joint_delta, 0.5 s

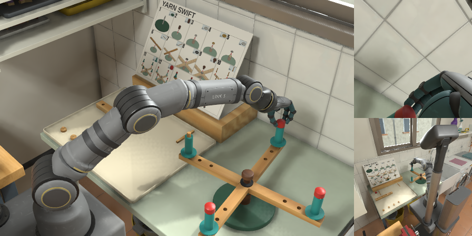R joints 31 45 18 63 -22 26 11, 678 -217 192, 20 -7 -98, 92 -32 21, 19, tips 13 23 104, 18 54 105, 3 54 105. Torso joints 579. Base. Camera -265 -717 991, 57 56 -61, 70 -72 0

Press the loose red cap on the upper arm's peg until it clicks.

R511482504529505474501485t501513496i500493498m500495498 B500500500
